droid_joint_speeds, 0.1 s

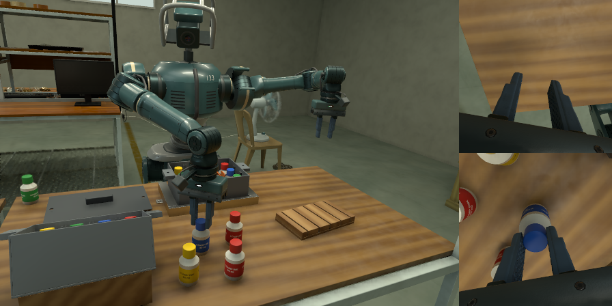R joints 97 8 -121 47 -64 74 -106, 612 -114 88, 0 -1 -100, -65 -76 0, 27. L joints 131 78 -120 107 -79 98 7, 388 413 225, -1 0 -100, -35 -94 0, 33. Torso joints 408. Base. Camera 1243 -317 492, -87 37 -32, 37 93 6

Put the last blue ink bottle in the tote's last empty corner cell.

[0.00, 0.01, 0.00, 0.01, 0.00, -0.01, 0.00, 0.81, 0.00, 0.00, 0.00, 0.00, 0.00, 0.00, 0.00, 0.70, 0.000, 0.000, 0.000, 0.00]
